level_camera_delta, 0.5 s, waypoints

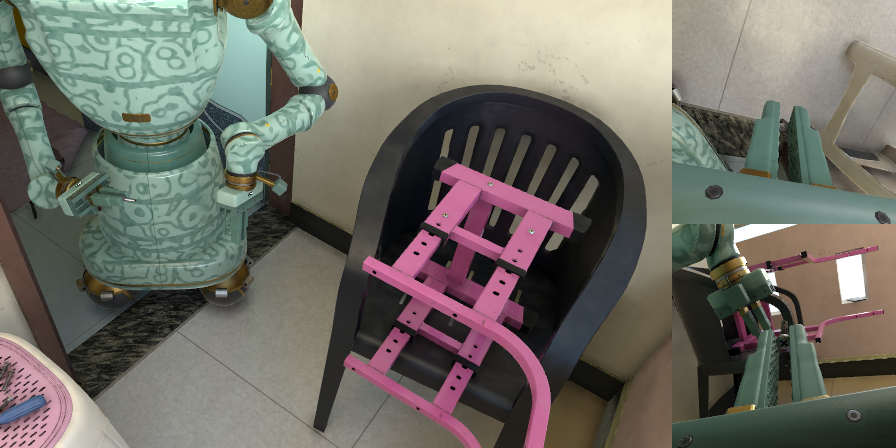R -386 796 902, 90 -26 -36, -37 -3 -93, 11. L -130 844 863, -3 96 -27, -42 -26 -87, 9. Camera 1389, 7 67 74, 100 -10 0

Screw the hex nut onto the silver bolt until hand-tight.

R503499499500500500497 L376436498503518542497
